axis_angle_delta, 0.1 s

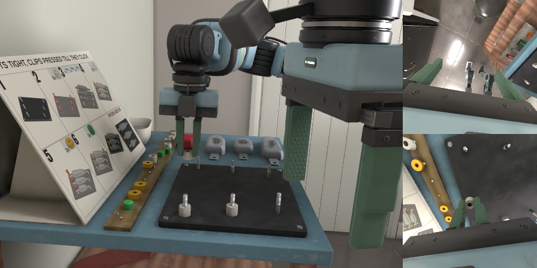R 553 -224 87, 1 -1 -100, -97 24 -1, 19. L 492 207 182, 0 0 -100, 0 -100 0, 110. Base. Camera 640 464 303, -16 -95 -25, -99 15 3

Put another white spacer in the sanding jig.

right position: -3.6 3.5 -0.1; rotation: 0.57 0.82 -0.05 0.4; gripper: 0.0
left position: 0.0 0.0 0.0
